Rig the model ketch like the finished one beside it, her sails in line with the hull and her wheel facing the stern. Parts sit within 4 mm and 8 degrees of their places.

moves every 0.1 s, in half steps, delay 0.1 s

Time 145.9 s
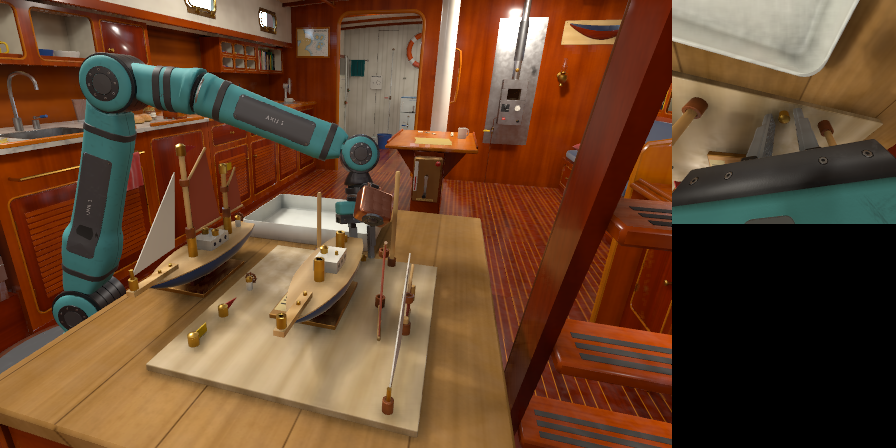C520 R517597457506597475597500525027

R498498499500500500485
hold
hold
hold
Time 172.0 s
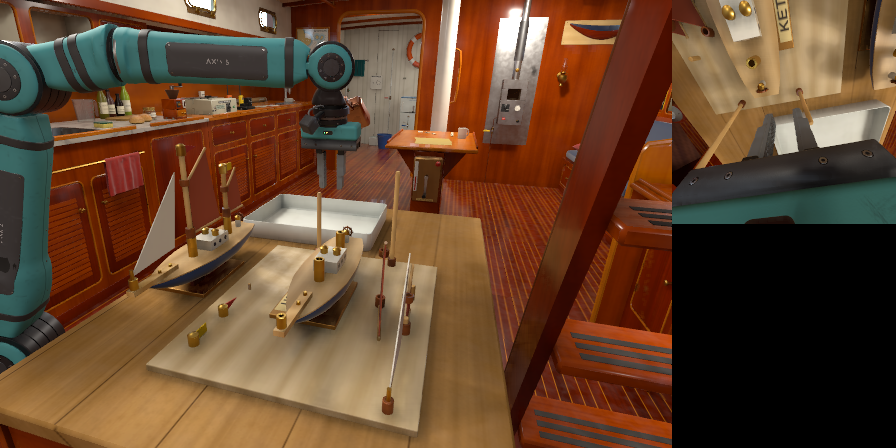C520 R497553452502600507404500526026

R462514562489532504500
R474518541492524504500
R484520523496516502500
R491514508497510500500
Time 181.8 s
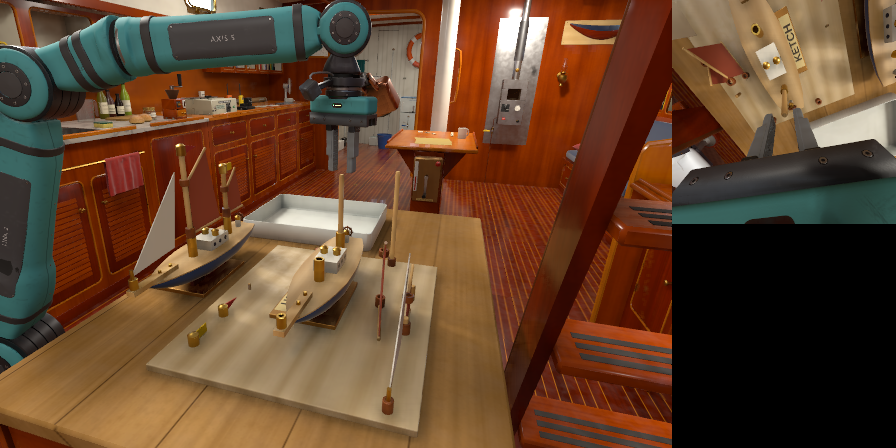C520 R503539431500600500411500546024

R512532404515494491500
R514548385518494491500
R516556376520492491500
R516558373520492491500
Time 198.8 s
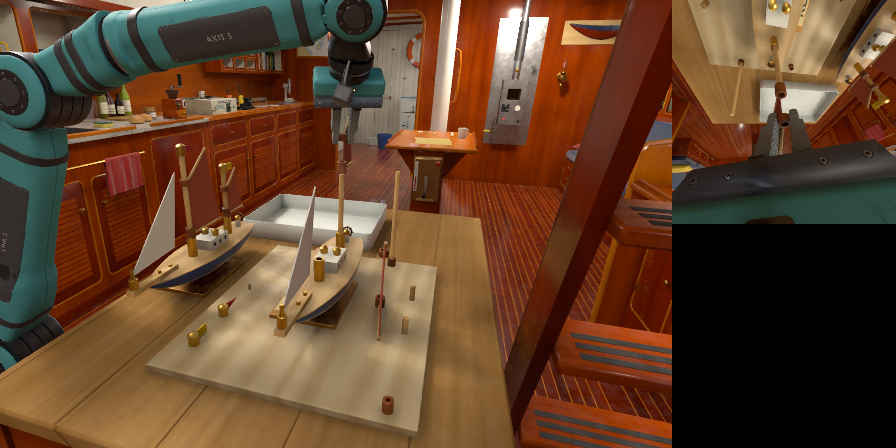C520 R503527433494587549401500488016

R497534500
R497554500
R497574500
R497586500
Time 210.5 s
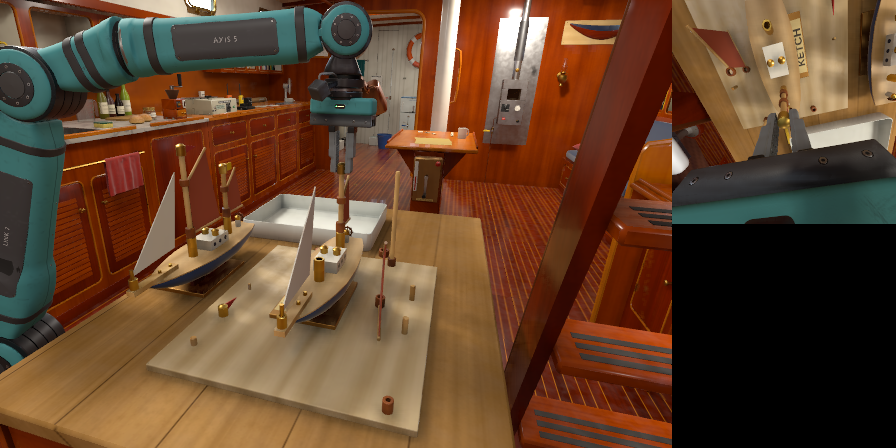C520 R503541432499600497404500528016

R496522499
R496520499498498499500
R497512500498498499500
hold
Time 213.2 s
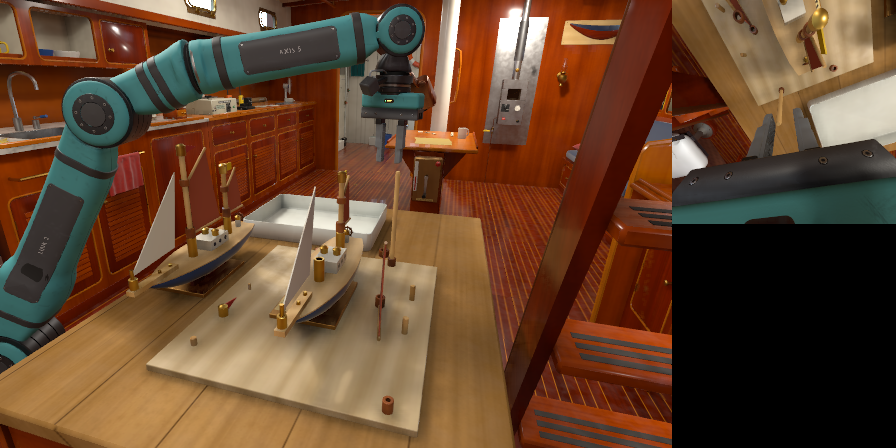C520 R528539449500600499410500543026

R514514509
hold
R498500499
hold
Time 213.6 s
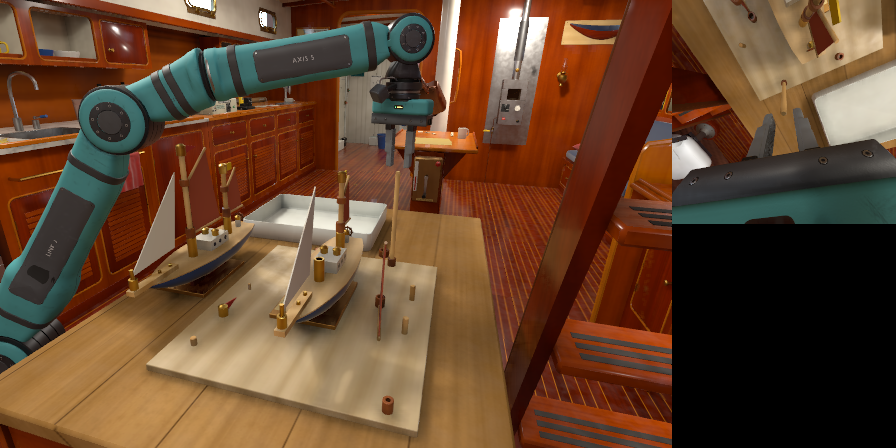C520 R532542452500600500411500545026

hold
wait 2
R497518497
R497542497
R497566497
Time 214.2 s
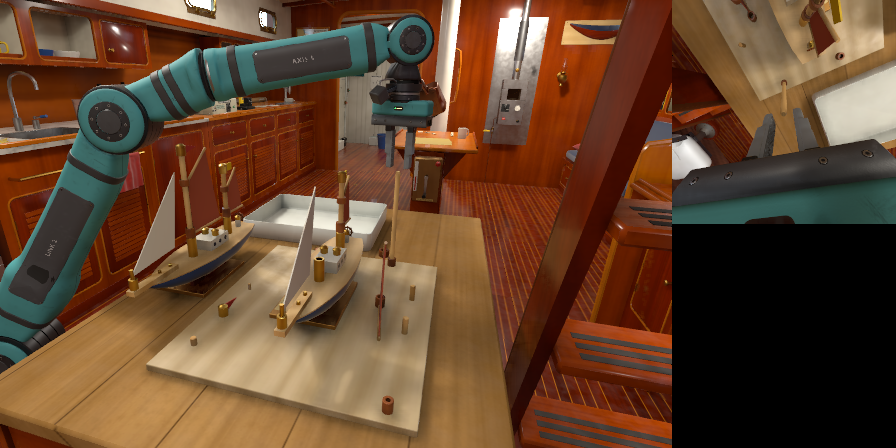C520 R532543452500600500411500545026

R497576497
R498568499
R497552497
R497530497
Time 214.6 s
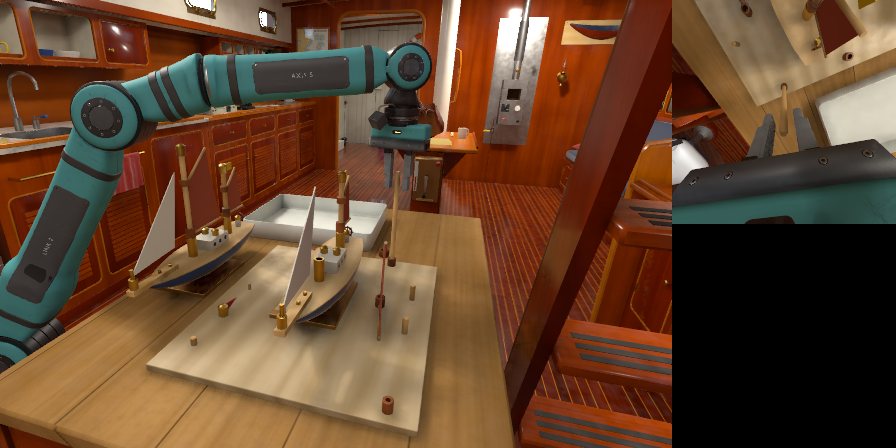C520 R532555451500600500411500545026

hold
hold
hold
R498496499500500500481
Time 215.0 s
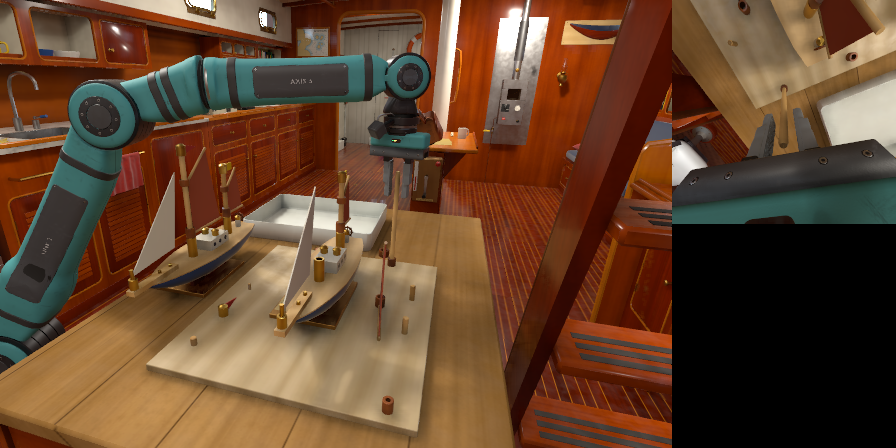C520 R532558451500600500411500545026

hold
hold
R497496500500500500497
hold
R496498499500500500497
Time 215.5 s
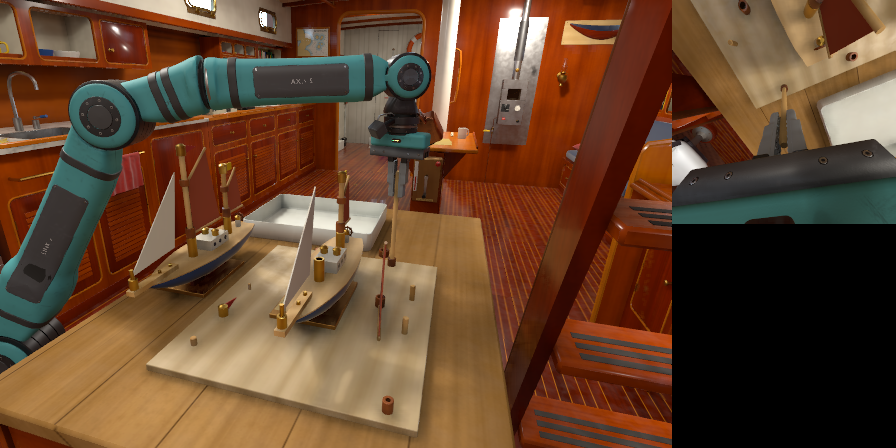C520 R532558451500600499411500545009

R497498497500500500497
R497498497503500500497
R498496499503500500497
R498496499500500500497
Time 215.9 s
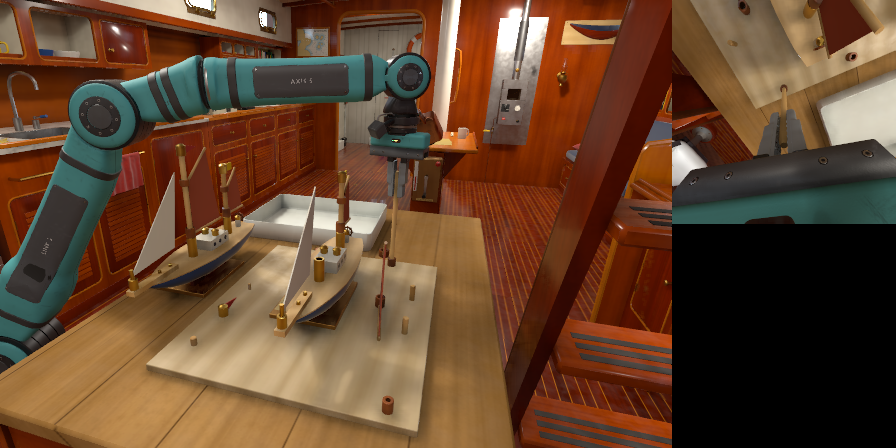C520 R532558451500600500411500545009

R498496499500500500500
R498498499500500500497
R497498497500500500497
R497498497500500500497
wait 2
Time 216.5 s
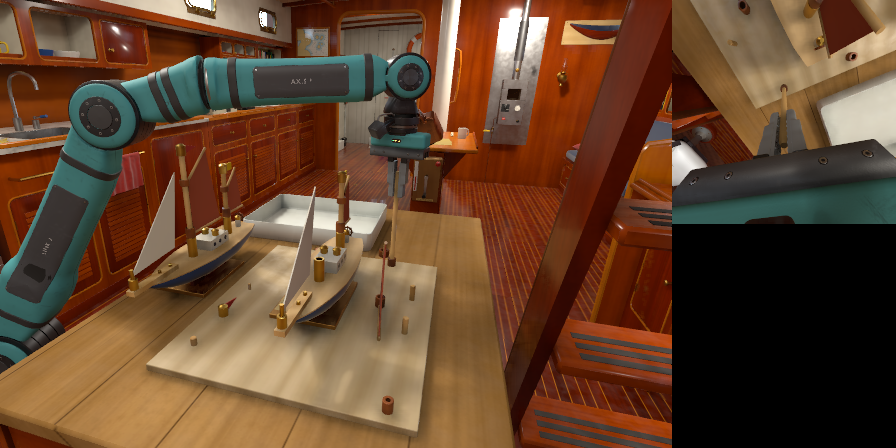C520 R532558451500600500411500545009

R498478499500500500497
R498458499500500500497
R497428497500500500497
R494408495
R486388486
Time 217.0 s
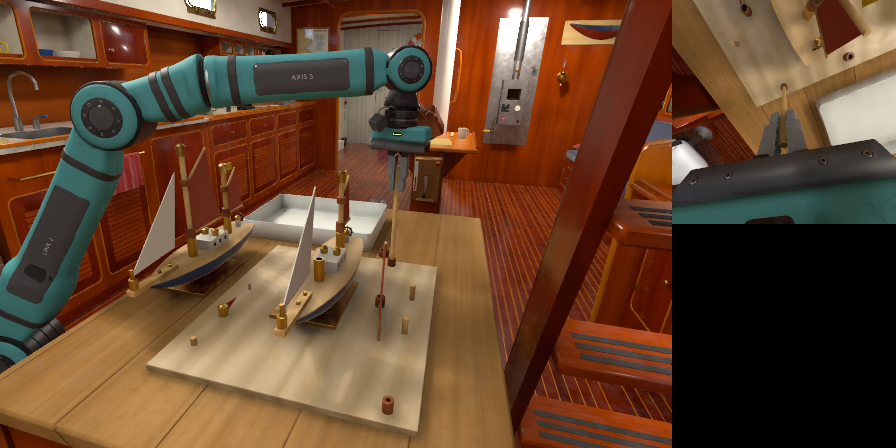C520 R532553451500600500411500545009

R474380471
R458386450
R442400429500502500500
R429424410500502500497
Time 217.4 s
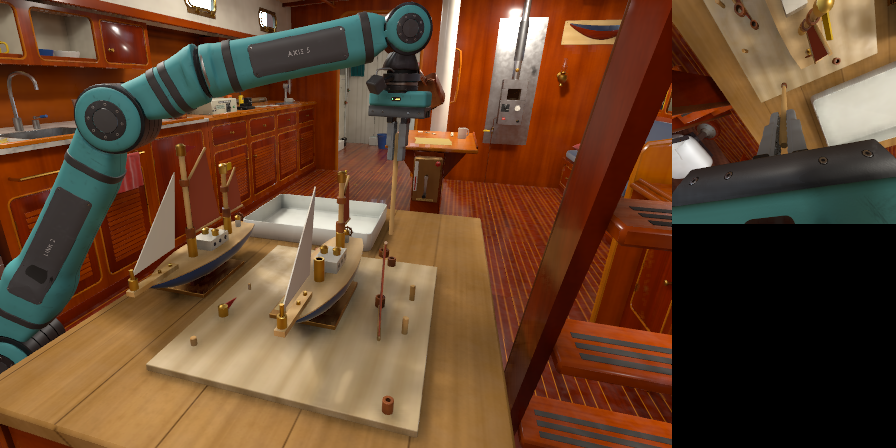C520 R530536448500600500411500545009

R419444397500502500497
R414464390500500500497
R412478386500500500497
R412488386500500500497
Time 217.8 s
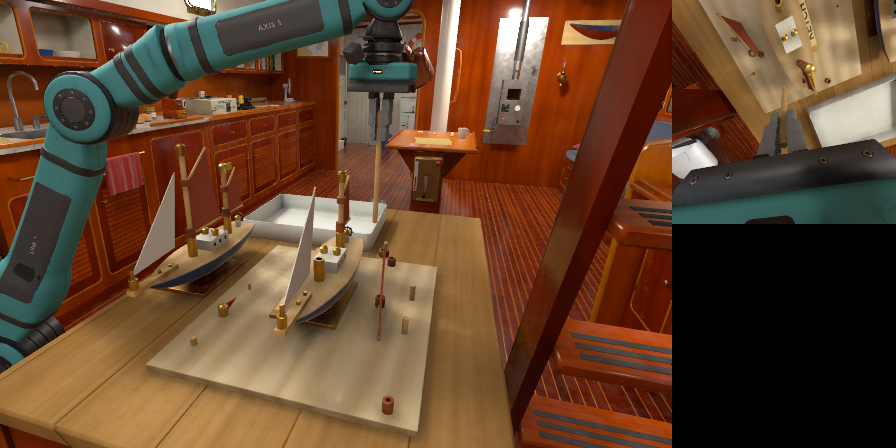C520 R518526434500600500411500546009

R414494385499500502497
R417500387499500502497
R421504391499502502497
R431508404500502500497
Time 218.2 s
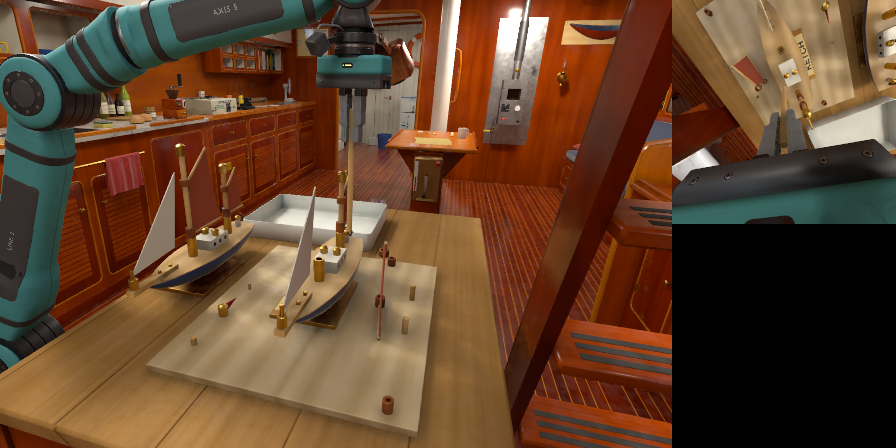C520 R505525416500600500411500546009

R441512420500500500497
R456516443
R472518464
R484512482
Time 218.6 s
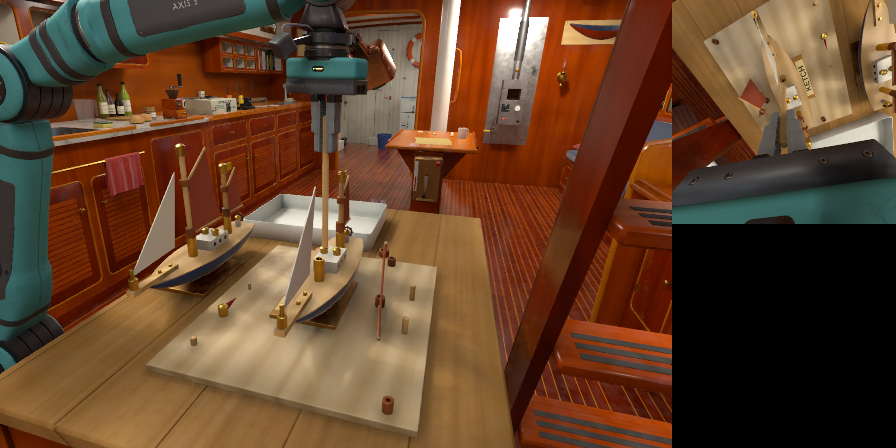C520 R496527402500600500411500546009

hold
hold
hold
hold
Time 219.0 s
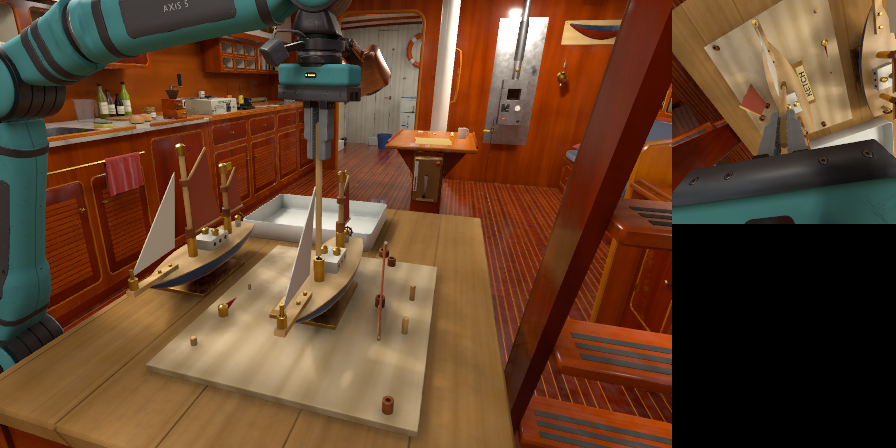C520 R494529400499600500411500546009

hold
hold
R497498503
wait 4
R500500500
R500502500
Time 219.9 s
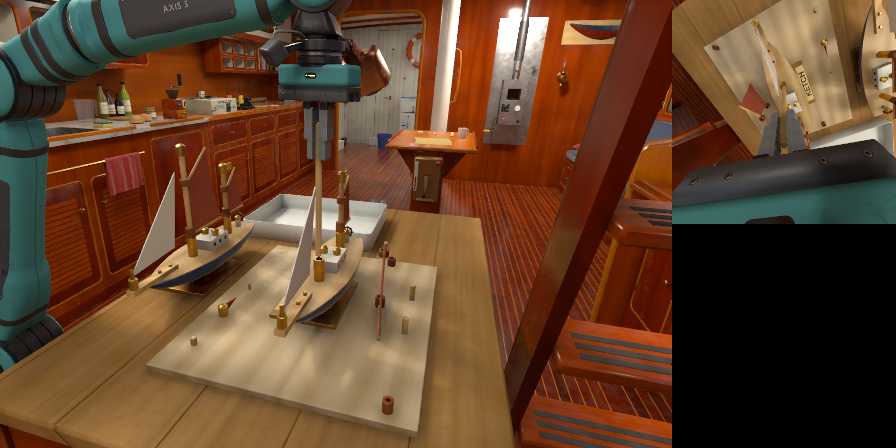C520 R494529400500600500411500546009

R500506500
R498508499
R497510500
R497514500
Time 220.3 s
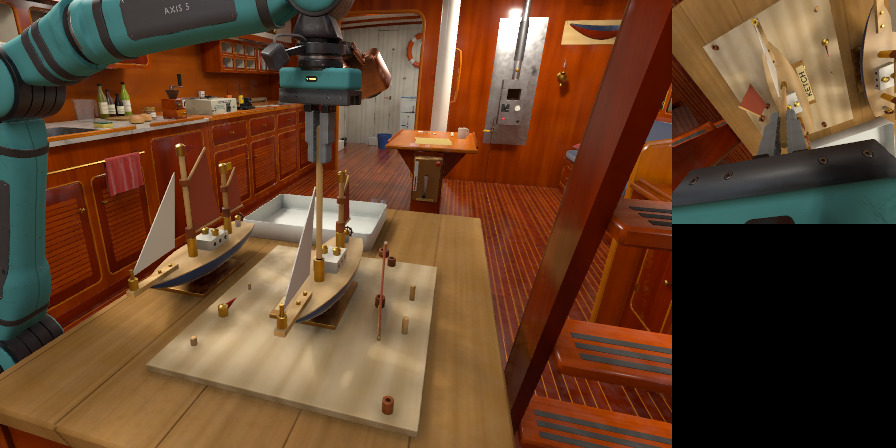C520 R494530400499600500411500546009

R497524500
R497534500
R497540500
R497540500
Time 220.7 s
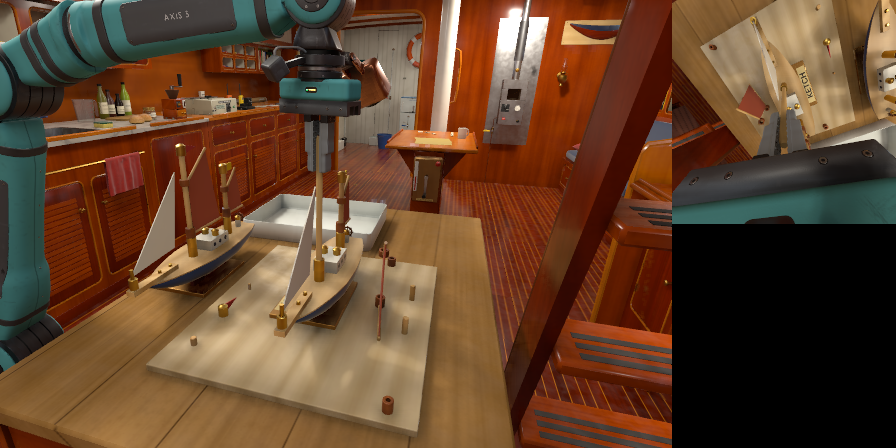C520 R494534400500600500411500546009

R497532500
R497524500
hold
hold
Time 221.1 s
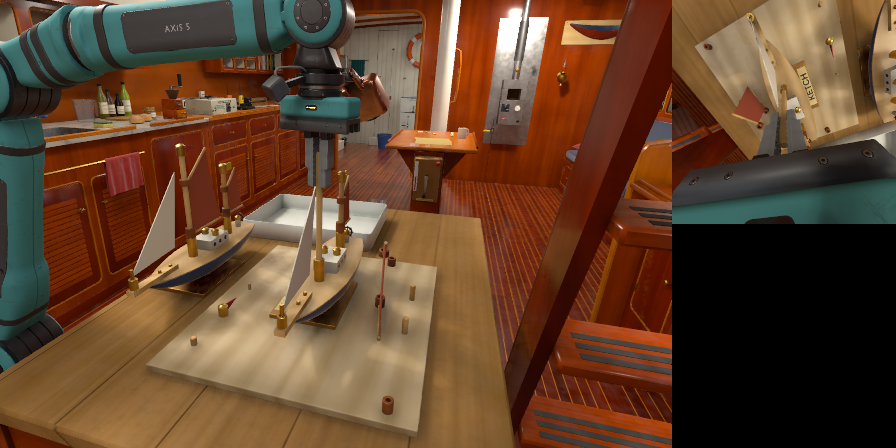C520 R494540400499600500411500546009

hold
hold
R499498502500502500517
hold
hold
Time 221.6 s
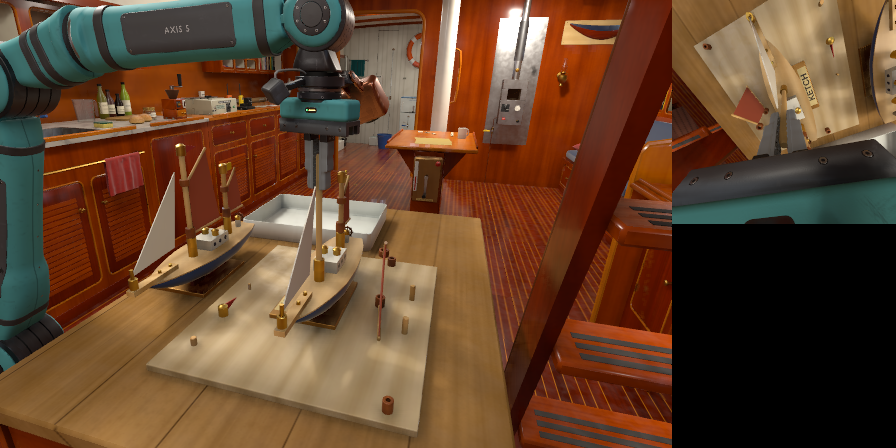C520 R494540400500600500411500546015

hold
R497498500
hold
hold
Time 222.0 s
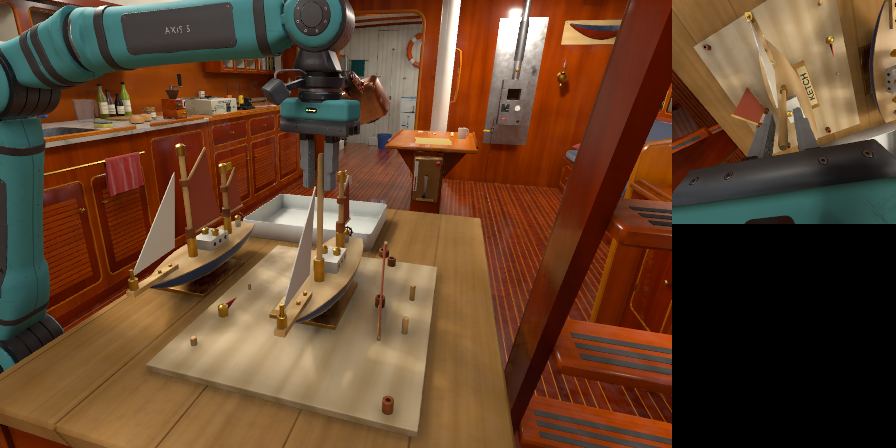C520 R494540400500600500412500547026

hold
hold
hold
hold
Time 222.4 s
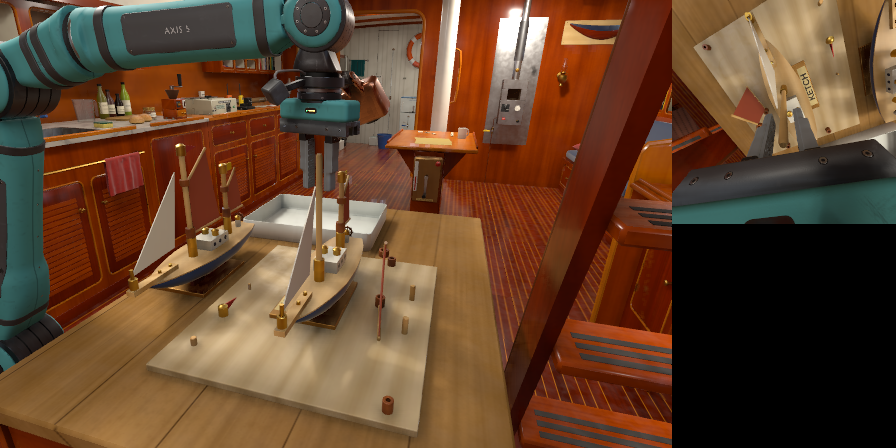C520 R494540400500600500412500547026

hold
hold
hold
hold
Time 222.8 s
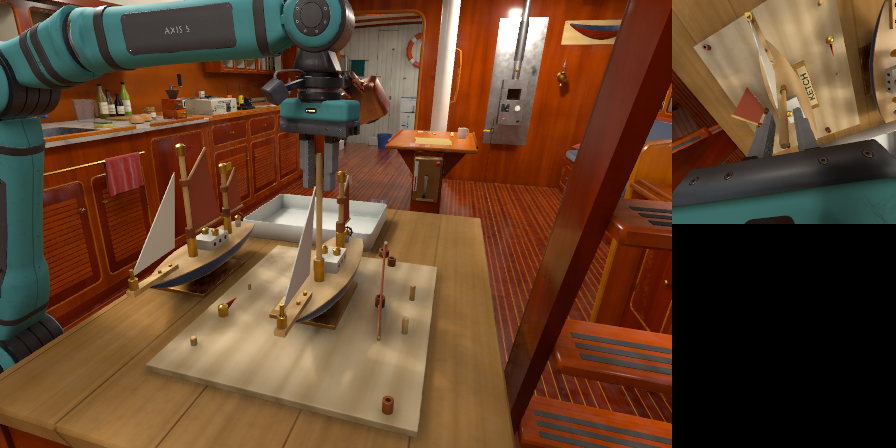C520 R494540400500600500412500547026

R497474500
R497450500
R499416502
R499400502
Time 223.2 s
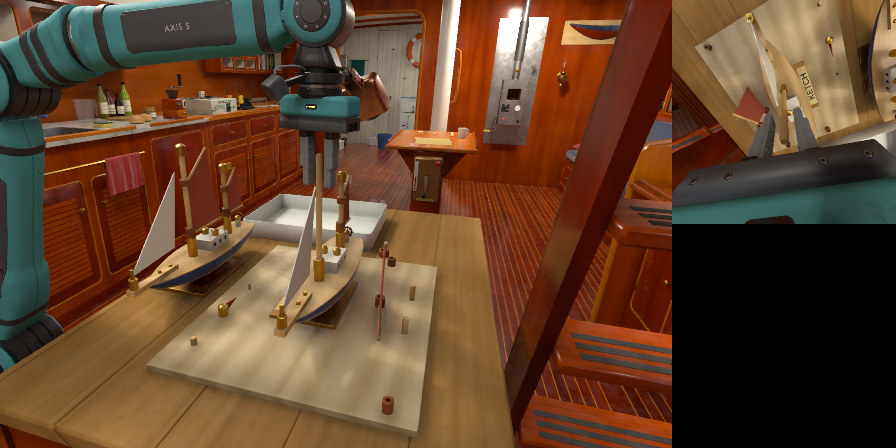C520 R494538400500600500412500547026

R505402504
R515420507499500502506
R544462518496500502500
R573504531491500505500
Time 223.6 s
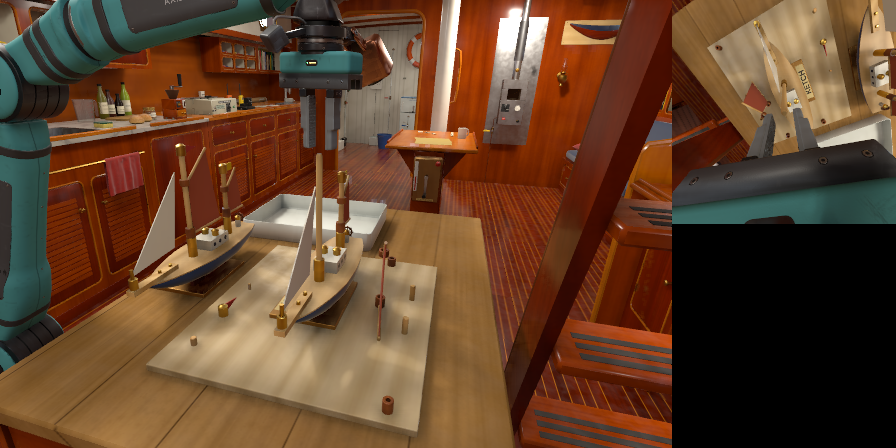C520 R495523400500600500412500547029

R596546540486500507500
R604576544485502509500
R598596542485502509500
R587612536485502509500
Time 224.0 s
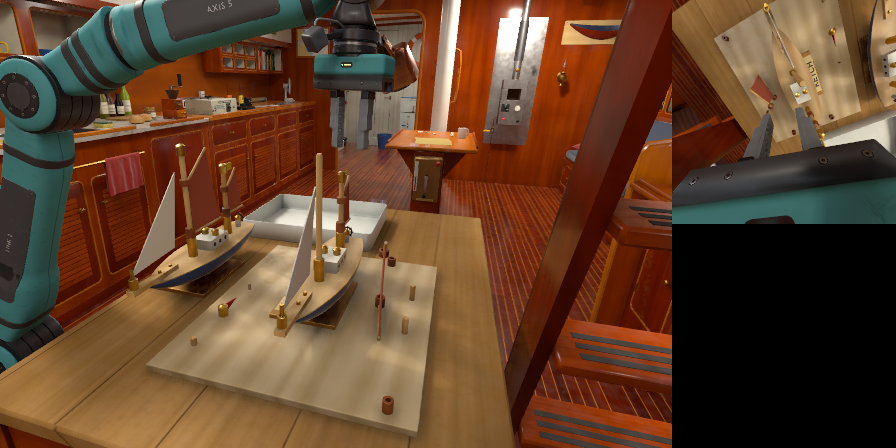C520 R508527405496600494412500547032

R572624526485502509500
R556630517485502509500
R535624505485502509500
R517610498486500507500
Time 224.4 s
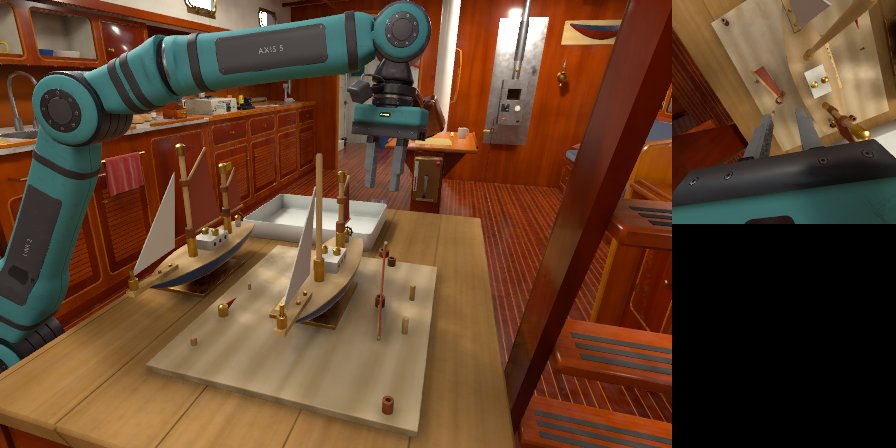C520 R520546410491599486412499548032

R505582494
R498556493496500502500
R497532495
hold
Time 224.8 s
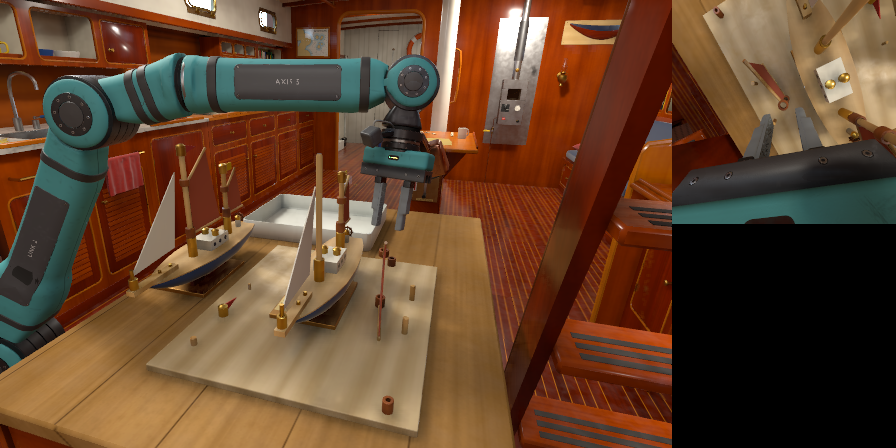C520 R523561410488597481413499548032

hold
hold
hold
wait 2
R497510495
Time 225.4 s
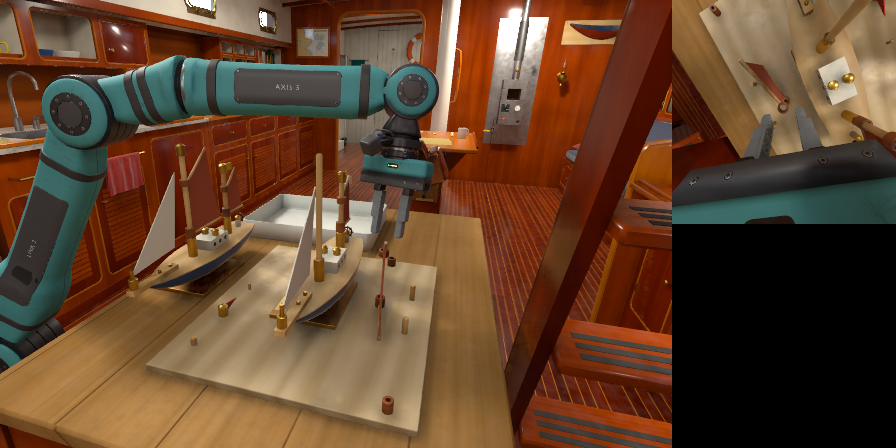C520 R523563409488597481413499549032

R495526493
R493540489
R493546489
R492540491
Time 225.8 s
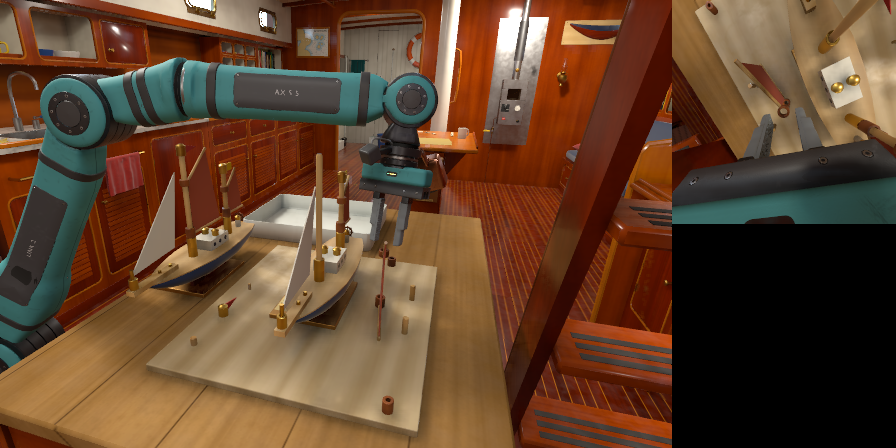C520 R522567408488597481413499549032

R494530492
R495518496
hold
hold
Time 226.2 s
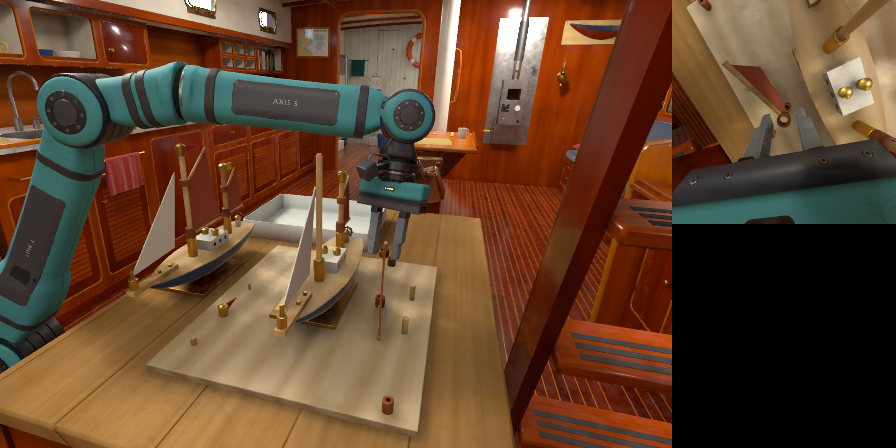C520 R522573407488597481413499549032

hold
R497496500500500500479
hold
hold
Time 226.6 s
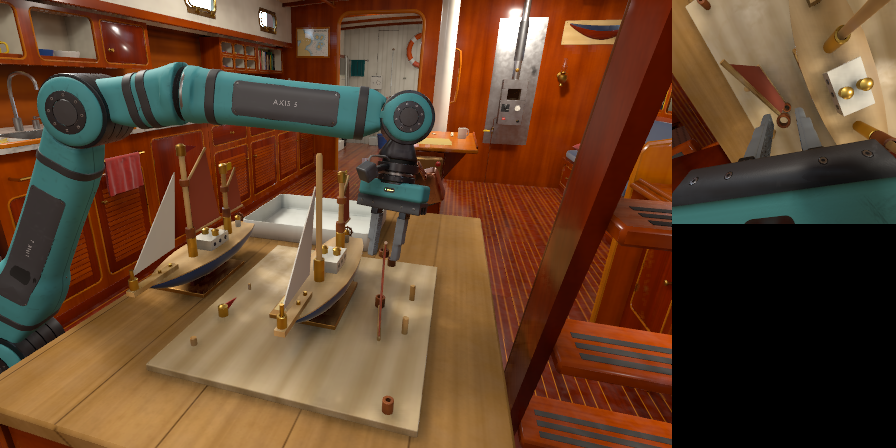C520 R522573407488597481413499549020

R498498499
hold
R498498499500500500494
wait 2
R497478500
R497456500
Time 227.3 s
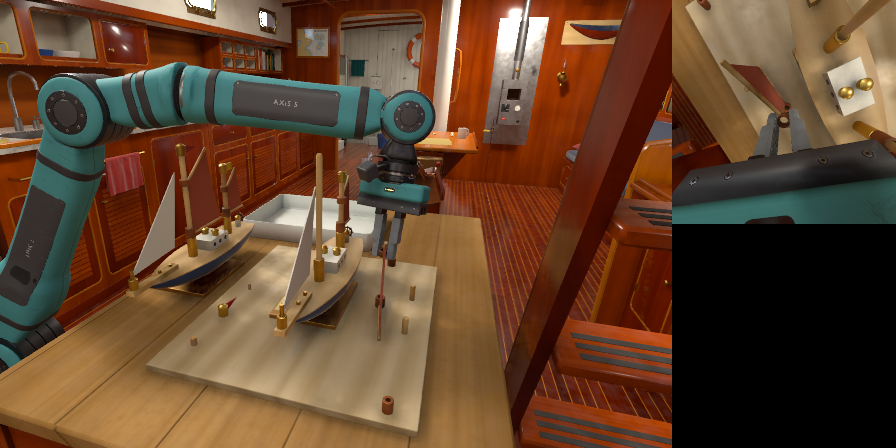C520 R522573407487597481413498549016

R497430500
R497416500500504497500
R497424500501516498500
R496438502504530495500
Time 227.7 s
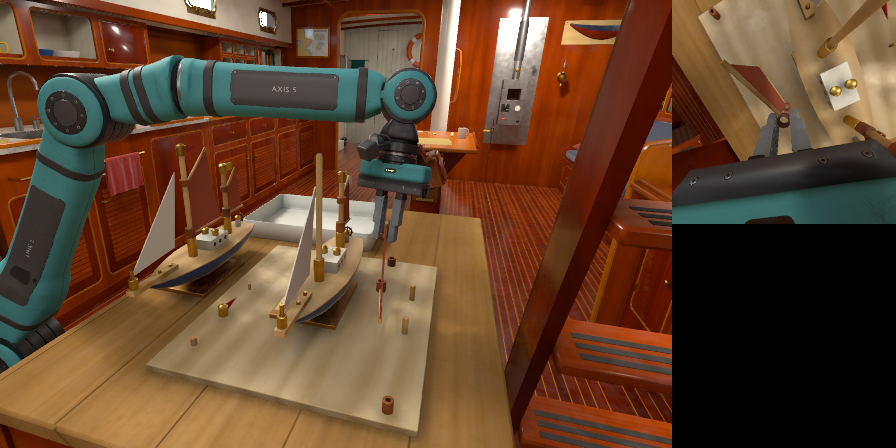C520 R522563407488597481413499549016

R496452502505542497500
R496460505507548495500
R495462506505550494500
R495462506505552494500
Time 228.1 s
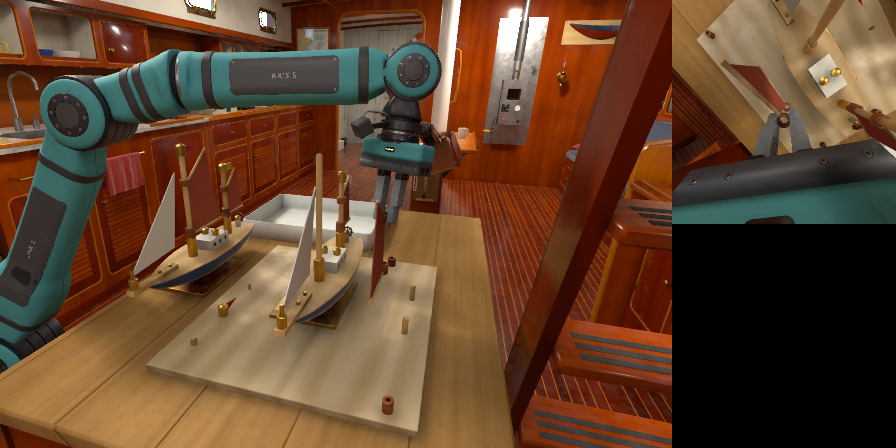C520 R521555408486598486426499567016

R495462506505552494500
R495462506505552494500
R495464506504552493500
R492464506504550493500
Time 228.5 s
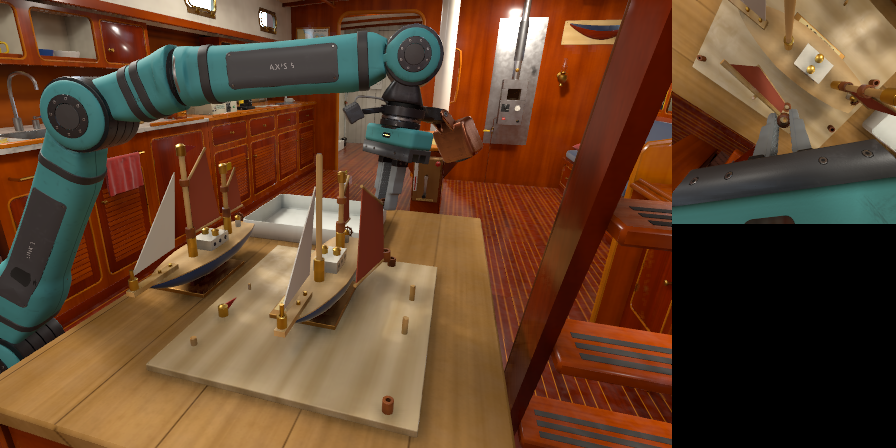C520 R521550409487599493447499585016

R492462506504550493500
R492462506502550494500
R492462506501552493500
R492462506499552494500
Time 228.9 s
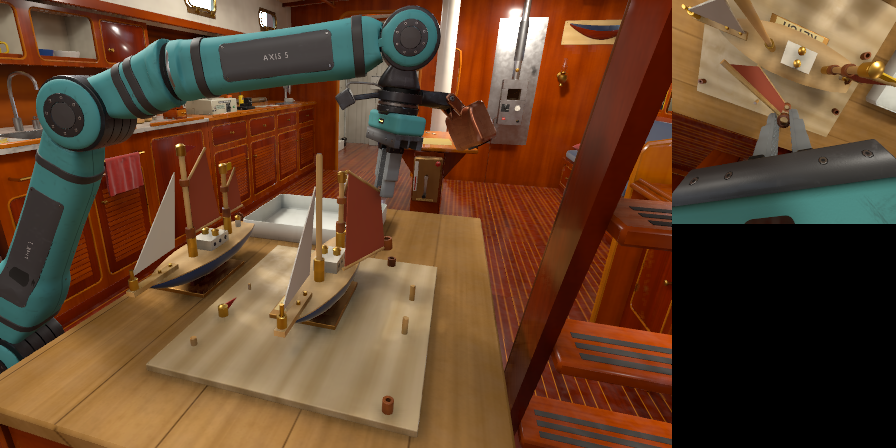C520 R520545410489599498473499596016

R491462505499552494500
R491462505499552494500
R491462505499552494500
R488462505499552494500
